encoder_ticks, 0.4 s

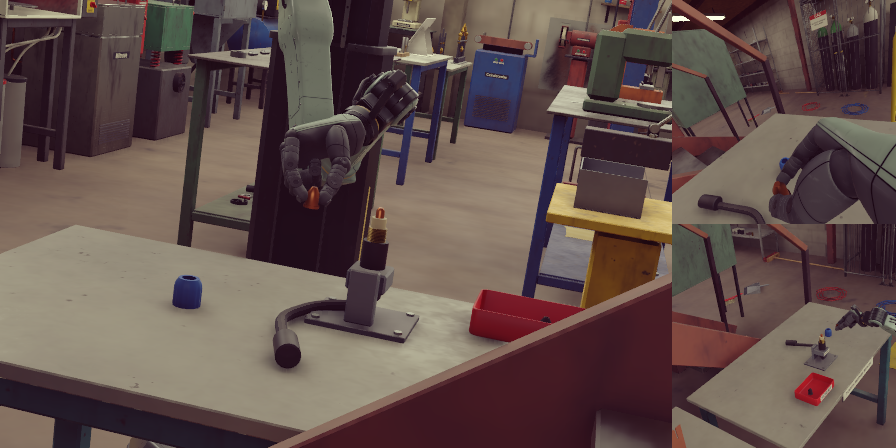R joints -43 23 104 -48 -87 108, 664 318 159, 69 36 -63, 47 -88 0, 4, tips 19 40 148, 21 71 150, 8 53 77, -14 51 68. Torso joints 559. Camera 2093 900 458, -91 -35 -21, -38 92 13
1555,2312,3226,1499,1058,3274,4,19,40,148,21,71,150,8,53,77,-14,51,68,559

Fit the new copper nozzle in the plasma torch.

1495,2438,3101,1469,1028,3300,0,21,54,144,24,56,145,8,54,75,-14,51,68,559
